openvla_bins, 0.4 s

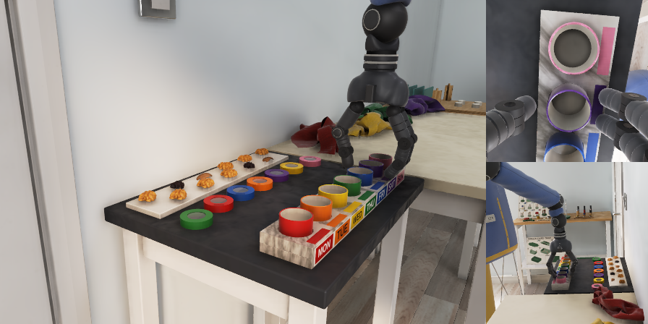R 252 -1 787, -1 96 28, 82 17 -54, 66, tips 0 -45 179, 15 43 180, -15 43 180. Camera 274, 1 -96 -28

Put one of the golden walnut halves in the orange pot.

128 128 128 128 128 128 255 128 102 125 128 155 126 128 155 126
